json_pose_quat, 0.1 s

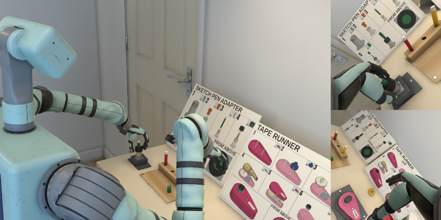R 498 -132 225, 0 0 -100, 100 0 0, 81, tips 13 -10 103, 18 89 104, 3 90 105. L 624 368 70, 0 1 -100, -99 15 0, 40, tips 13 -14 104, 20 -66 105, 5 -66 105. Camera -273 -811 851, 61 69 -38, 75 -66 0
{"right": {"position": [0.498, -0.132, 0.225], "rotation": [0.000, 0.707, 0.707, -0.002], "gripper": 0.081, "thumb": [0.013, -0.010, 0.103], "index": [0.018, 0.089, 0.104], "middle": [0.003, 0.090, 0.105]}, "left": {"position": [0.624, 0.368, 0.070], "rotation": [0.000, -0.652, 0.758, 0.003], "gripper": 0.040, "thumb": [0.013, -0.014, 0.104], "index": [0.020, -0.066, 0.105], "middle": [0.005, -0.066, 0.105]}}

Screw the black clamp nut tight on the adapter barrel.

{"right": {"position": [0.499, -0.132, 0.225]}, "left": {"position": [0.625, 0.367, 0.071], "rotation": [-0.001, -0.779, 0.627, 0.003], "gripper": 0.041, "thumb": [0.013, -0.013, 0.104], "index": [0.020, -0.067, 0.105], "middle": [0.005, -0.067, 0.105]}}
